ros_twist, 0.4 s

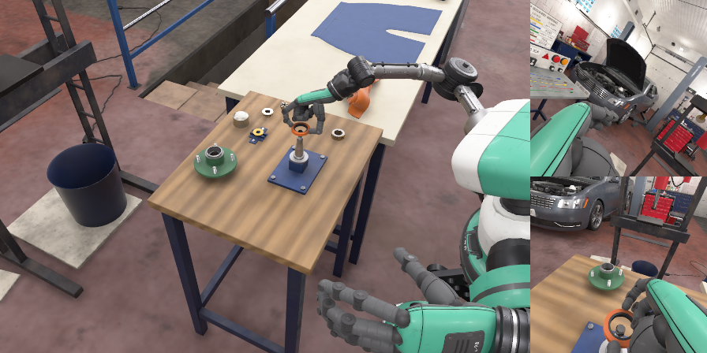R 589 -234 1003, 15 45 -88, 98 -21 7, 28, tips 16 18 107, 16 77 107, 6 45 64, -10 42 57, -22 42 52. L 401 382 1323, 73 -64 -25, -68 -71 -17, 96, tips 15 12 123, 21 -106 124, 4 -106 125, -13 -107 122, -28 -104 102. Base. Camera 440 675 1763, 19 -68 -71, -97 -25 -1

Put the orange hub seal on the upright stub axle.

right_twist: {linear: {x: 0.000, y: -0.001, z: -0.128}, angular: {x: -0.01, y: -0.02, z: 0.00}}
right_gripper: {position: 0.013}
right_thumb: {thumb_x: 0.000, thumb_y: 0.000, thumb_z: 0.000}
right_index: {index_x: 0.000, index_y: 0.000, index_z: 0.000}
right_middle: {middle_x: 0.000, middle_y: 0.000, middle_z: 0.000}
right_ring: {ring_x: 0.000, ring_y: 0.000, ring_z: 0.000}
right_little: {little_x: 0.000, little_y: 0.000, little_z: 0.000}
left_twist: {linear: {x: 0.000, y: 0.000, z: 0.000}, angular: {x: 0.00, y: 0.00, z: 0.00}}
left_gripper: {position: 0.096}
left_thumb: {thumb_x: 0.000, thumb_y: 0.000, thumb_z: 0.000}
left_index: {index_x: 0.000, index_y: 0.000, index_z: 0.000}
left_middle: {middle_x: 0.000, middle_y: 0.000, middle_z: 0.000}
left_ring: {ring_x: 0.000, ring_y: 0.000, ring_z: 0.000}
left_little: {little_x: 0.000, little_y: 0.000, little_z: 0.000}
cmd_vel: {linear: {x: 0.000, y: 0.000}, angular: {z: 0.000}}
